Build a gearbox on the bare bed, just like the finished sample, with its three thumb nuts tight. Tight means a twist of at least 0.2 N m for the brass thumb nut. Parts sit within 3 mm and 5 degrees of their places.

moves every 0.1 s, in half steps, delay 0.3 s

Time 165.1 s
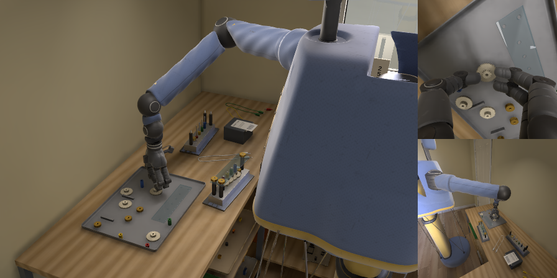C530 R448769628501600500554500416023t500477659i515522660m485522660e519626685

R501498498
hold
hold
R502508499
R502520499
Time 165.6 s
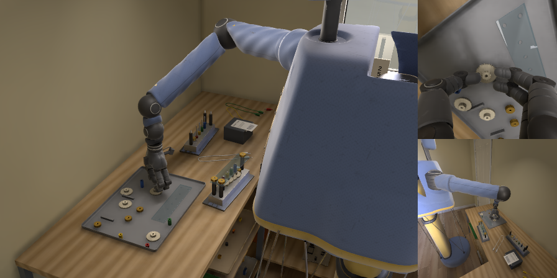C530 R448770628501600500554500416023t500477659i515522660m485522660e519626685

R502524499
R501520498
R501512498
R501504498
hold
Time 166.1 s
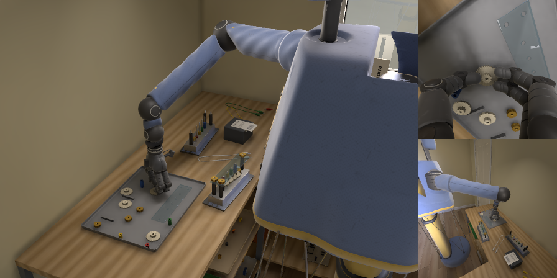C530 R448774628501600500554500416023t500477659i515522660m485522660e519629684

hold
hold
Rt500505500i500495500m500495500
hold
Rt500505500i500495500
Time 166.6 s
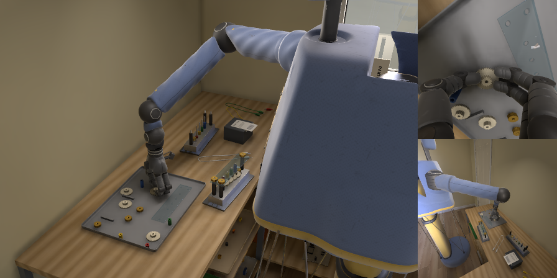C530 R448775628501600500554500416023t500477659i515522660m485522660e519630684

Rt500503500i500495500m500495500
Rt500498500i500495500m500499500
Ri500495500m500501500
Ri500495500m500501500
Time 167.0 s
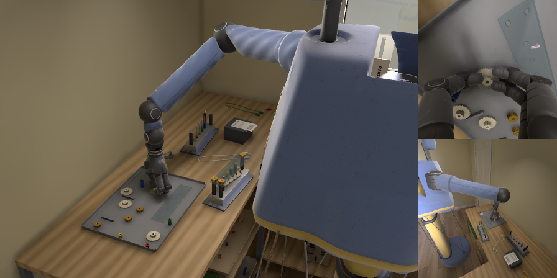C530 R448775628501600500554500416013t500482659i515516660m485518660e519629684

Ri500495500
Ri500495500
Rt500503499i500500499m500498499
Rt500505498i500499499m500497499
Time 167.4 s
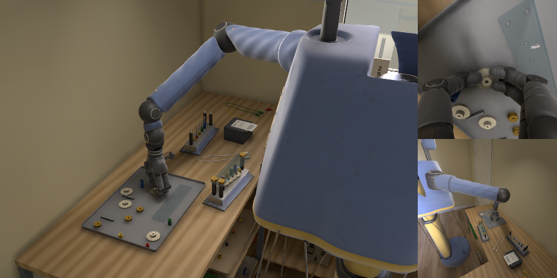C530 R448775628501600500554500416013t500479659i515511660m485518660e519629684

Rt500506500i500498500m500495500
Rt500501500i500500501m500499500
Rt500501499i500499500m500498499
Rt500503498i500498499m500497498
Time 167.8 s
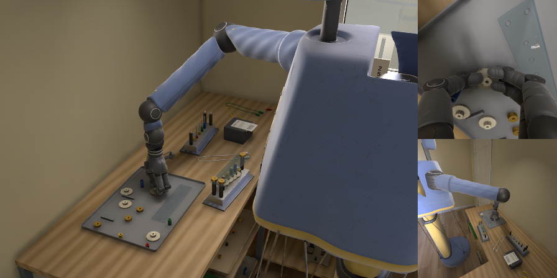C530 R448775628501600500554500416008t500482658i515509659m485517660e519629684

Rt500504498i500498498m500496498
Rt500505498i500497498m500495498
Ri500497499
hold
